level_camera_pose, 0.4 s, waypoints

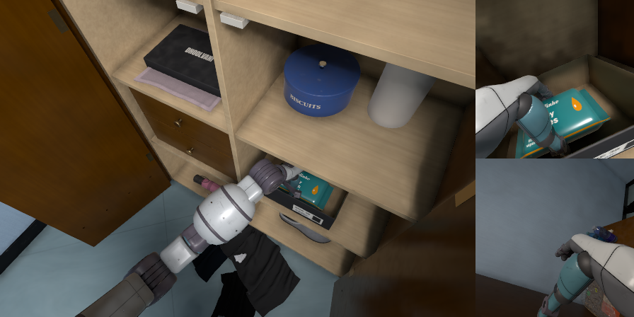R 449 307 -150, 0 -1 100, 98 18 1, 119, tips 21 -14 152, 30 130 154, 6 130 155. L 145 984 468, 21 98 -7, -54 5 -84, 105, tips 21 4 154, 29 -122 155, 5 -122 154. Camera 1550, -7 86 51, 100 9 0
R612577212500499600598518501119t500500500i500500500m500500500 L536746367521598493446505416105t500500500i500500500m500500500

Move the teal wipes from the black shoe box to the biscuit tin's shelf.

L535709365542586527453546425090t502469501i499518503m500512500
